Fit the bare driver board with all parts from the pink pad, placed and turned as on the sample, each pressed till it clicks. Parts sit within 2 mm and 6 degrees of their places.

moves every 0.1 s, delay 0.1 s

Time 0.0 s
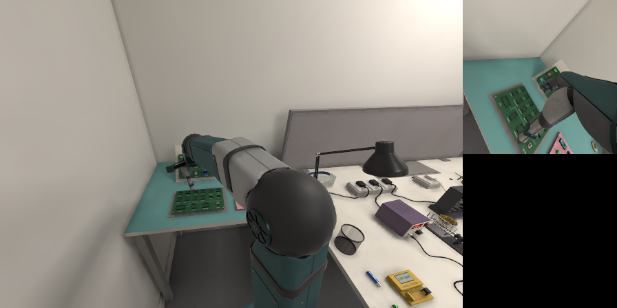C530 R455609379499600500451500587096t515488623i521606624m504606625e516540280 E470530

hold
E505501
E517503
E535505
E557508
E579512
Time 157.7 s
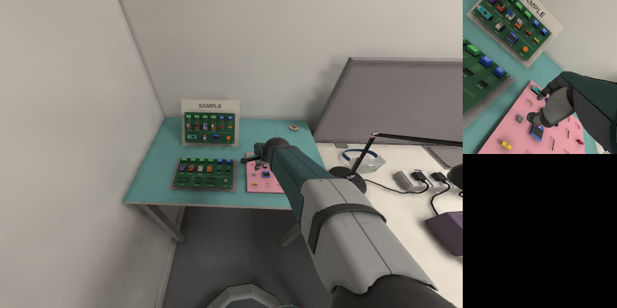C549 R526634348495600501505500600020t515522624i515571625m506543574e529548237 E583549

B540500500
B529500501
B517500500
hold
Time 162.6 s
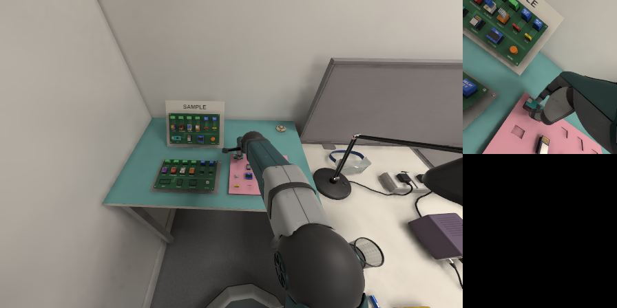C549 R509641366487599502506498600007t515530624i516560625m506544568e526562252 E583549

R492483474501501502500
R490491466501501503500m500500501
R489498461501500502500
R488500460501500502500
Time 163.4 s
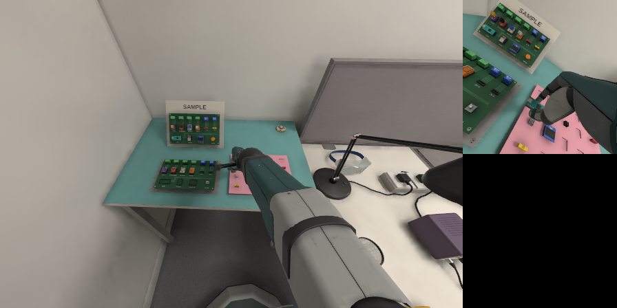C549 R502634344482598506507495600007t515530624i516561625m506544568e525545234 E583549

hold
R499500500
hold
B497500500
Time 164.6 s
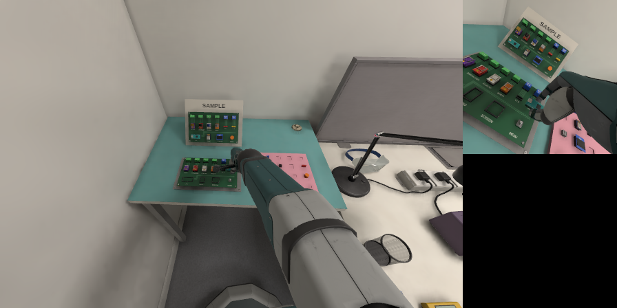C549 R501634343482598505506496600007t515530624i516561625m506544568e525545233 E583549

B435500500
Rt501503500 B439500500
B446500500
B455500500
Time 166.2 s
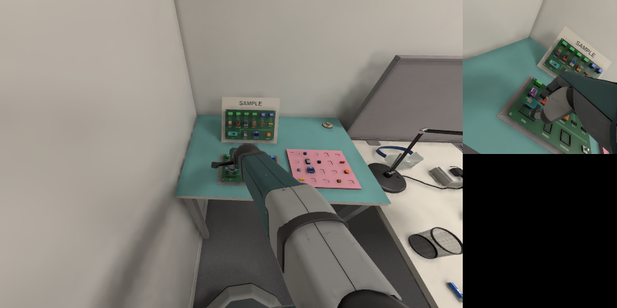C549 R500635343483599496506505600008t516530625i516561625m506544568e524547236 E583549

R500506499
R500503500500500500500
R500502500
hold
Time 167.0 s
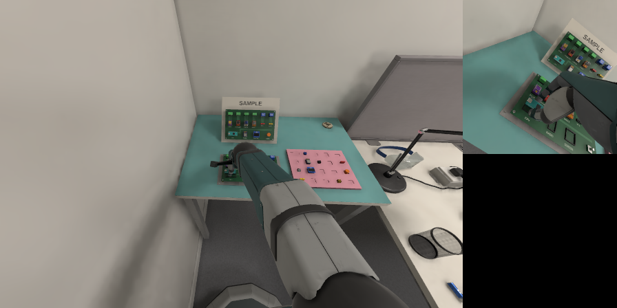C549 R499638343484598492506509599008t516530625i516561625m506544568e524549238 E583549

R502510499
R500506500
hold
hold
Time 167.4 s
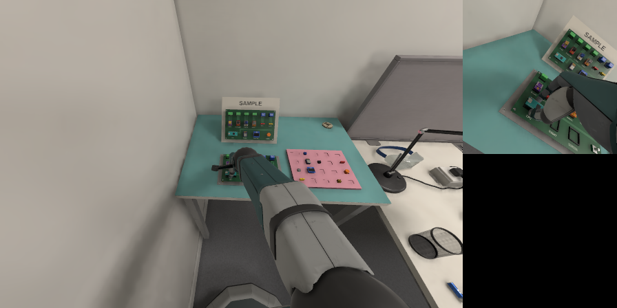C549 R500642343484598494506507600008t516530625i516561625m506544568e524549239 E583549

hold
hold
Rt500503499i500498500
Rt500501500i500499500
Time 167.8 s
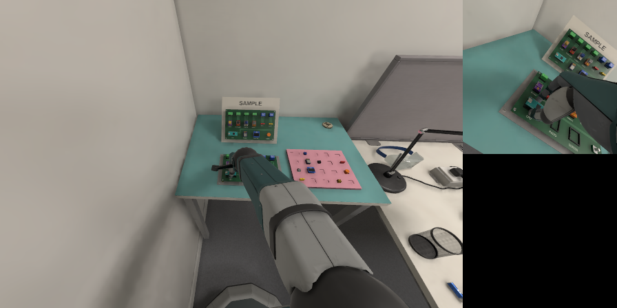C549 R500642343484598494506507600008t516530625i516561625m506544568e524549239 E583549

Rt500499500i500501500
Rt500496500i500503500
Rt500496500i500504500
hold
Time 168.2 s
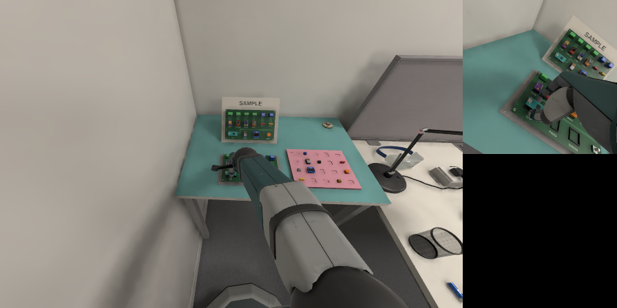C549 R500642343484598494506507600011t516528625i516563625m506544568e524549239 E583549

Ri500503500m500500502
hold
Rm500500502
R500494499m500500502
R500488498501501501500m500500502
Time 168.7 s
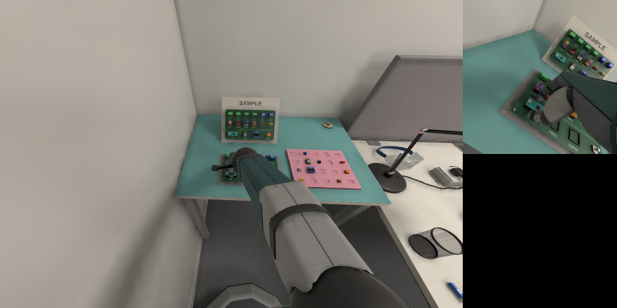C549 R500642343484598494506507600015t515526625i516567625m506544570e524549239 E583549

R501488489504500501500m500500502
R501494481507499501500m500500502
R501498484506499501500m500500502
Rm500500502
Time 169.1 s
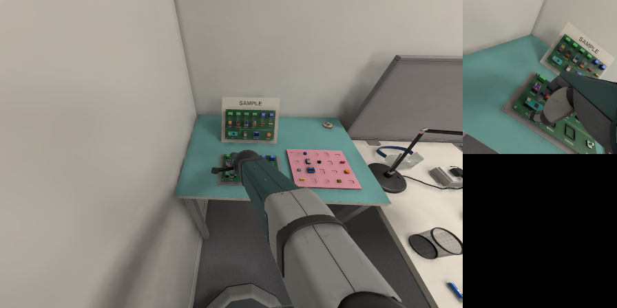C549 R500638339483599499505502600015t515526625i516567625m506544572e525545233 E583549

hold
R500501500
hold
hold
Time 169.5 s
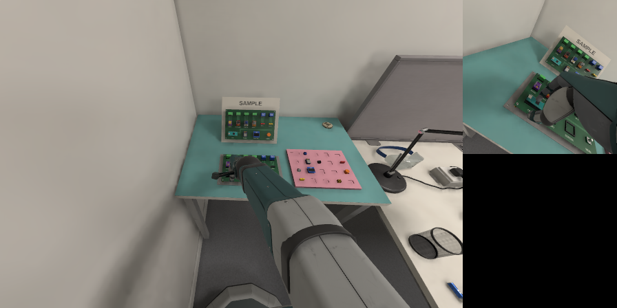C549 R500638337483598501505500600015t515526625i516567625m506543574e525544232 E583549

hold
R500503500
R500507500
R500512499
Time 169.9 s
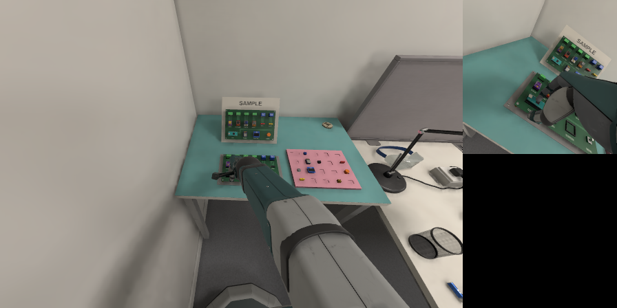C549 R500639337483598501505500600015t515526625i516567625m506543574e525544232 E583549

R500515498
R500517497i499502501
R500518497
R499519496
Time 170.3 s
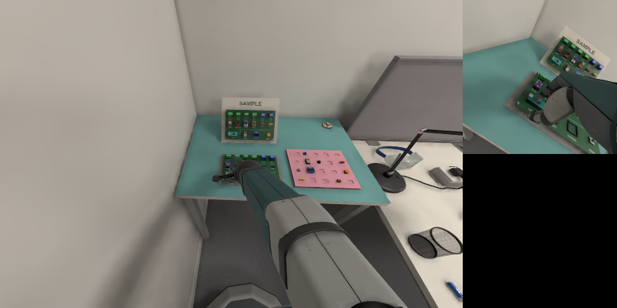C549 R500641338482598504505497600014t515526625i516566624m506543574e525545233 E583549

R499517496i499504502
R499507497
R499496499i499504502
R499486500i498504501
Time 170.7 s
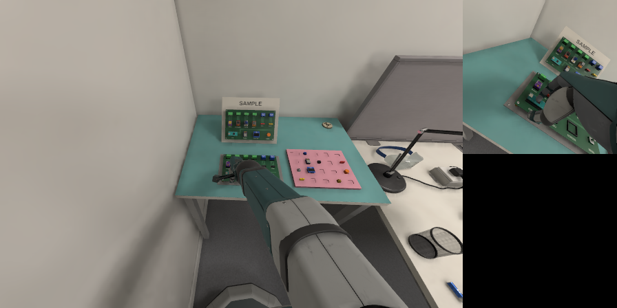C549 R500640338482598503505498600015t515526625i516567626m506543574e525545233 E583549

R500478501
R500483500i500499499
Ri501498499
hold
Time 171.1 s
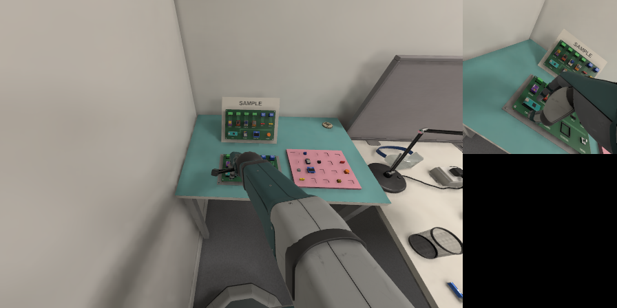C549 R500634337483598501505500600016t515526625i515569626m506544574e525543230 E583549

hold
hold
B507500500
B518500500
B532500500
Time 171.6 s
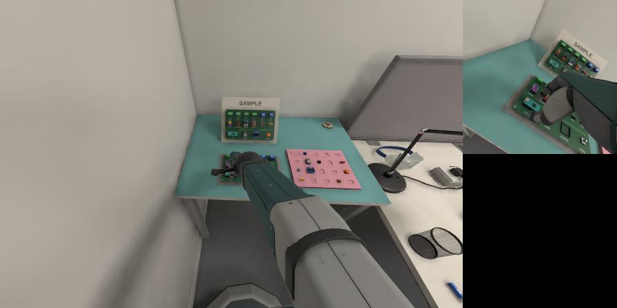C549 R500634337483598501505500600015t515526625i515568625m506544574e526543230 E583549

B543500500
B553500500
B560500500
B564500499
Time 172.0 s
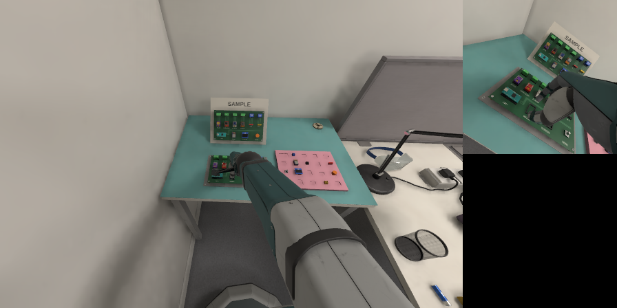C549 R500634337483598501505500600015t515526625i515568625m506544574e525543230 E583549

B565500499
B564500500
B560500500
B552500500
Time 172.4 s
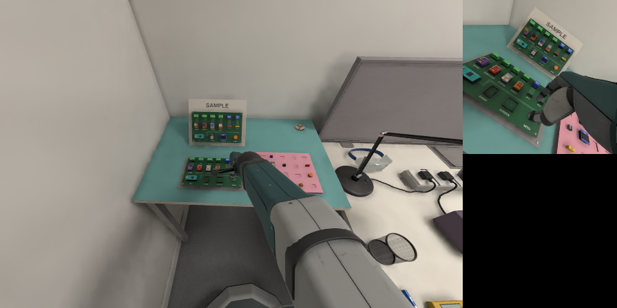C549 R500634337483598501505500600015t515526625i515568625m506544574e525543230 E583549

B542500500
B530500500
B517500499
hold
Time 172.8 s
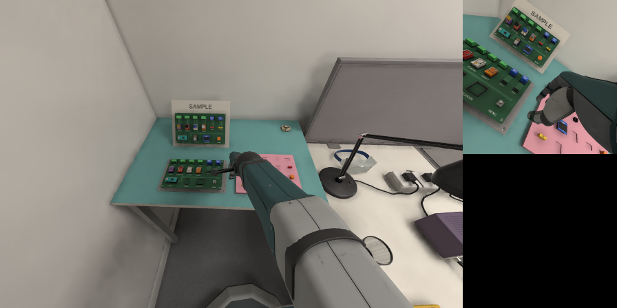C549 R500634337482598501505500600015t515526625i515568625m506544574e525543230 E583549

hold
hold
hold
hold
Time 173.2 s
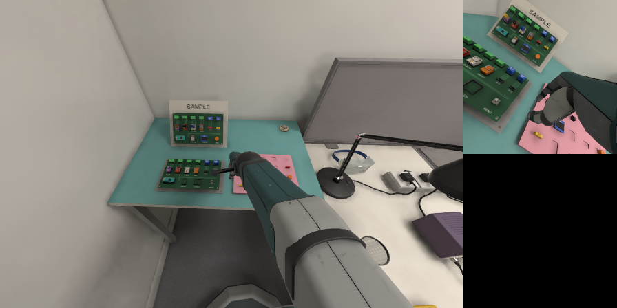C549 R500634337483598501505500600015t515526625i515568625m506544574e525543230 E583549

hold
R516500511500500498500t500495500i500505500
R533500523501501496500
R541500528501501495500
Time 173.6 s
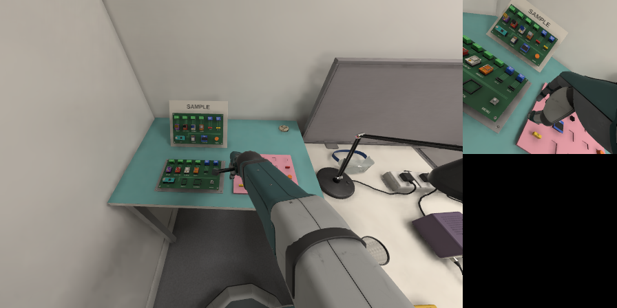C549 R502634339484599501505499600017t515525625i515569625m506544574e526544231 E583549

R540501527500501495500
R537506525500500495500
R533513522501499495500
R520514513
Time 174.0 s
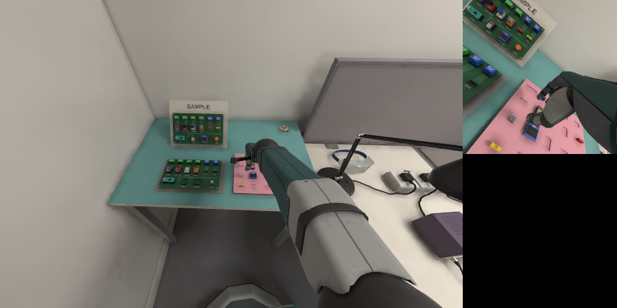C549 R519635350491600501506499600023t515521625i515573625m506544574e530549239 E583549

R508511504
R502506500
R502503499500500500500
R501501500
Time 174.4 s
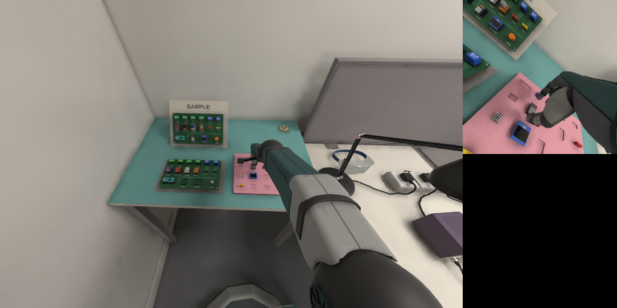C549 R524640354494600502506498600023t515521625i515573625m506544574e531552243 E583549

R500501500
hold
hold
hold
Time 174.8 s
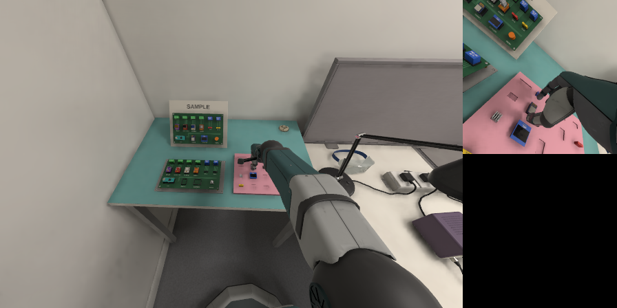C549 R524640354494600502506498600023t515521625i515573625m506544574e531552243 E583549

R501507500
R501513500500499499500
R501513501
R500506500
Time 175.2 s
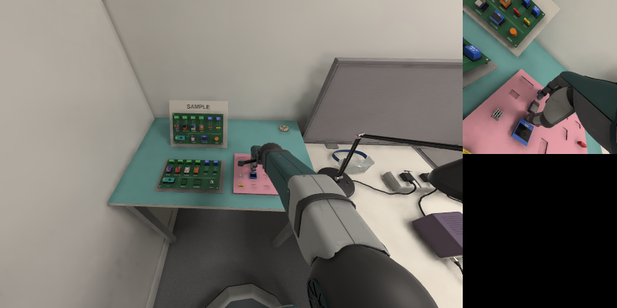C549 R524644354495600502505498600023t515521625i515573625m506544574e531553244 E583549

R500502500
hold
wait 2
Rt500507500i500495500
hold
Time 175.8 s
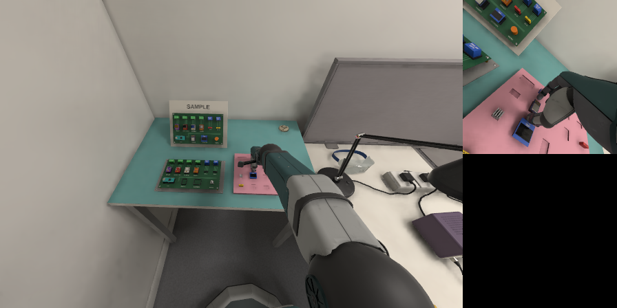C549 R524644354495600502505498600023t515521625i515573625m506544574e531554245 E583549

Ri500495500
Rt500506500i500495500
Rt500506500i500495500
Rt500501500i500497500
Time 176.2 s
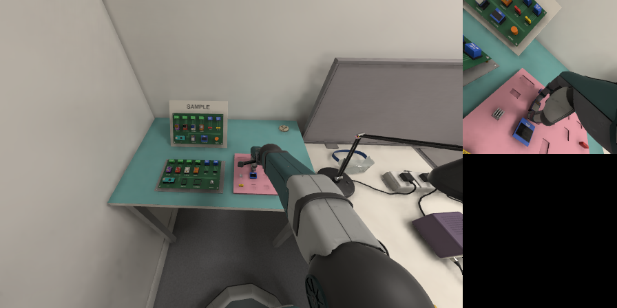C549 R524644354495600502505498600015t515526625i516567626m506544574e531554245 E583549

Rt500505499i500496499m500500499
Rt500508498i500494498m500500497
R500500500
R500497500t500510498i501493499m500500497
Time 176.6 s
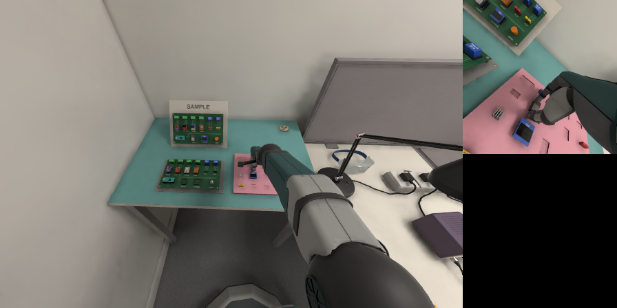C549 R524644354495600502505499600013t515526625i515565625m507544572e531554245 E583549

R501491500m500500497
R501483500m500500497
R498478495501501501500t501508498i501492498m500500497
R492477488501501502500
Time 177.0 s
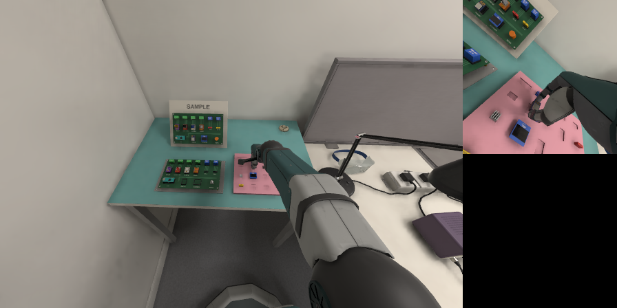C549 R524640354495600502505498600013t515528625i515566626m507544569e531552243 E583549

R487482479502500502500m500500497
R482491472502500503500
R483498474
R488500482500499501500
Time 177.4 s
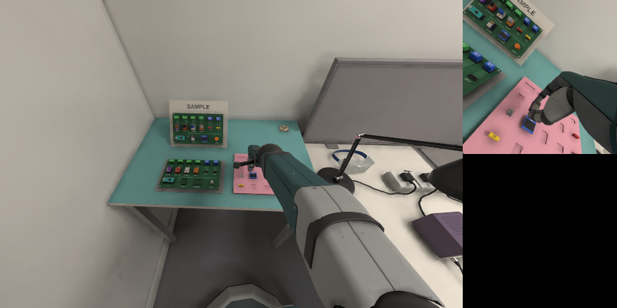C549 R518634345491599505506495600013t515527625i515566626m507544566e530546235 E583549

R493501491
hold
hold
hold
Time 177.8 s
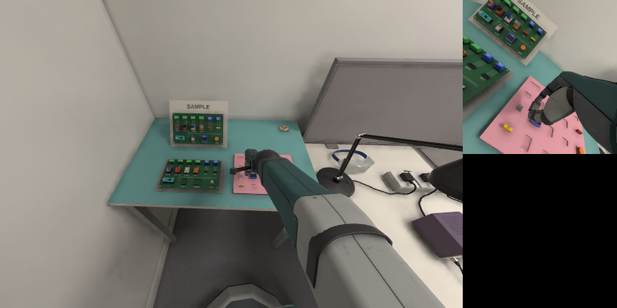C549 R516634341490599505505496600013t515527625i515566626m507544565e529544231 E583549

B497500500
B488500500
B476500500
B463500500
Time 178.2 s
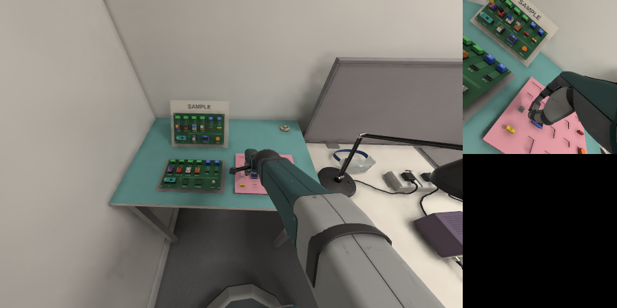C549 R515634341490599505505496600013t515527625i515566626m507544565e530544231 E583549

B452500500
B443500500
B437500500
B434500500
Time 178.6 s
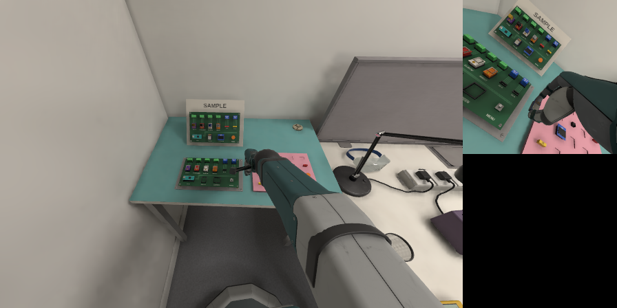C549 R516634341490599505505496600013t515527625i515566626m507544565e533544232 E583549

B435500500
B438500500
B444500500
B452500500
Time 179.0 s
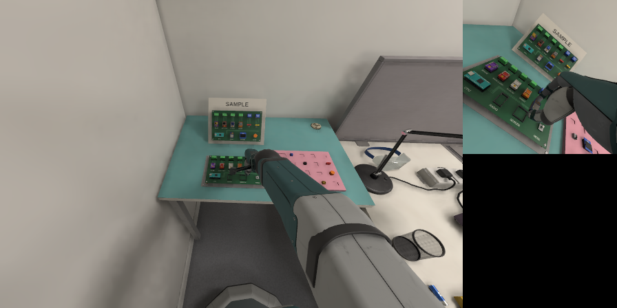C549 R516634341490599505505496600013t515527625i515566626m507544565e533544231 E583549

B464500500
B476500500
B489500500
hold
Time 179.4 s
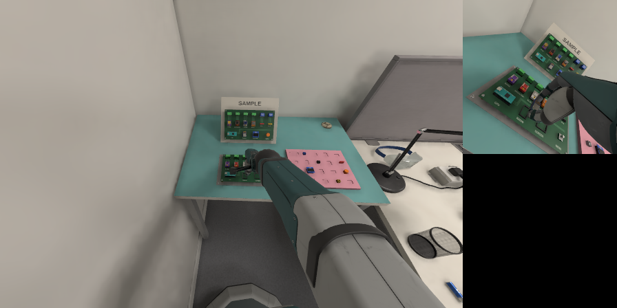C549 R516634341490599505505496600013t515527625i515566626m507544565e530544231 E583549

hold
hold
hold
R499504499503500500500
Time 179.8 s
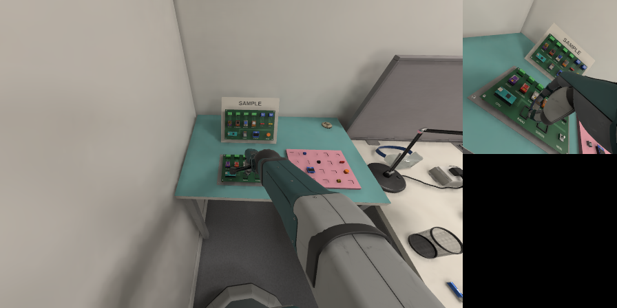C549 R516634341490599505505496600013t515527625i515566626m507544565e529544231 E583549

R499508498505499500500
R498510498
R499510499
R500508500
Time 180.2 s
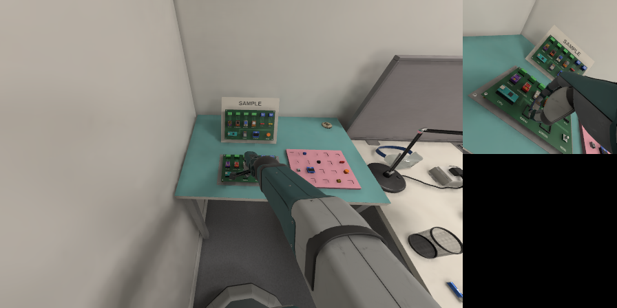C549 R515637341490599509504491600013t515527625i515566626m507544565e529544231 E583549

R500504500
hold
hold
hold
R500504499501501501500
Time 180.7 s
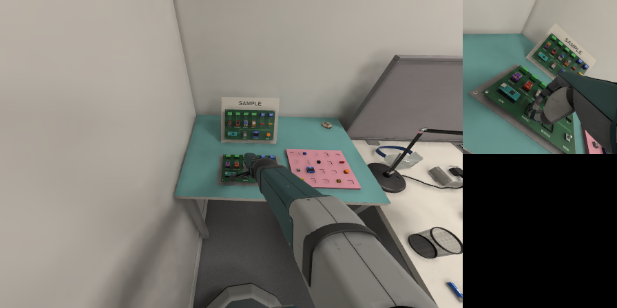C549 R515639341490599509504491600013t515527625i515566626m507544565e529544232 E583549

R500508499502502502500
R500507499
R500505499
hold
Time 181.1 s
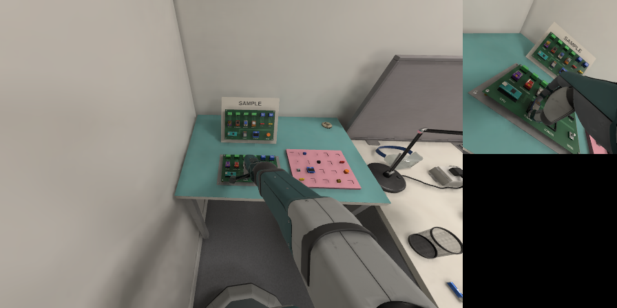C549 R515641341489599511506490599013t515527625i515566626m507544565e529544233 E583549

R500501500
hold
hold
Rt500504499i500496499
Rt500501500i500500501
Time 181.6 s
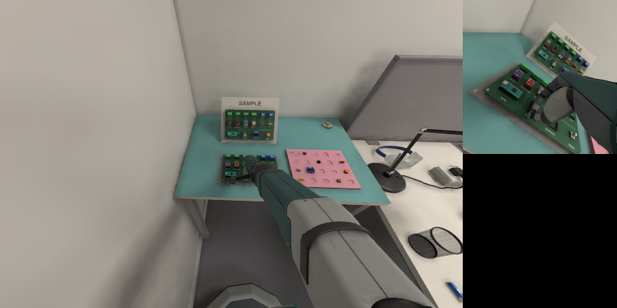C549 R515642341489599511506490599013t515528625i515566626m507544565e529545233 E583549

R500500500t500498500i500502500
Rt500496500i500504500
Rt500493500i500506499m500500502
Rt500495500i500504499m500500505
